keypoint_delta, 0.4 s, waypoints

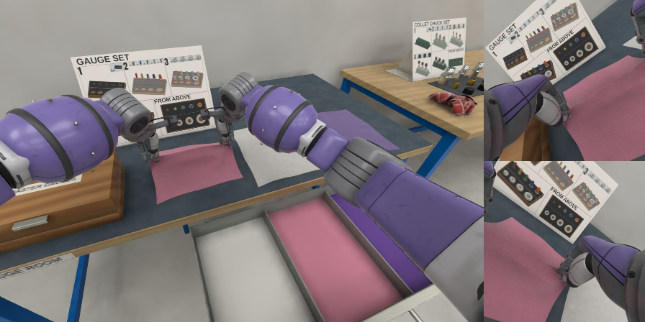R -55 398 547, 0 100 0, -35 0 94, 0, tips 13 42 123, 22 50 125, 4 55 125, -12 47 122. L -243 398 474, 0 100 0, 36 0 -93, 0, tips 17 -39 123, 17 -54 124, 4 -49 126, -12 -47 122. Base. Head -20 41. Camera 1296, 0 66 75, 100 0 0

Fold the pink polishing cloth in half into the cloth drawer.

R505470490500500500500500500t505526487i497480490m500492497r500500500 L500470491500500498500500498t502473487i502515493m501511494r500500500
